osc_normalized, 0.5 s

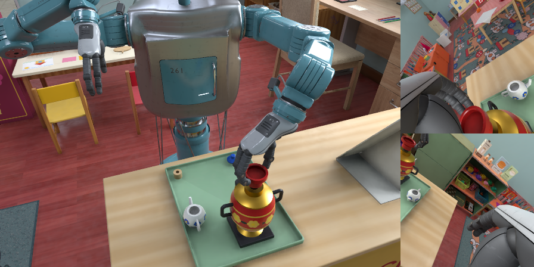R 406 -242 310, 0 0 -100, 100 0 0, 96, tips 15 -12 123, 21 106 124, 4 106 125. L 692 110 211, 0 0 -100, -50 87 0, 48, tips 16 -13 124, 21 -76 125, 4 -77 125. Base. Camera 1152 -32 682, -79 5 -61, 9 100 -3

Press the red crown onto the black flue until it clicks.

[0.000, 0.000, 0.000, 0.000, 0.000, 0.000, -1.00, 0.000, 0.000, 0.000, 0.000, 0.000, 0.000, 0.000, 0.000, 0.000, -0.109, 0.158, 0.094, 0.000, 0.000, 0.000, -0.56, -0.001, 0.081, 0.000, 0.001, -0.103, 0.000, -0.001, -0.096, 0.001, 0.000, 0.000, 0.000]
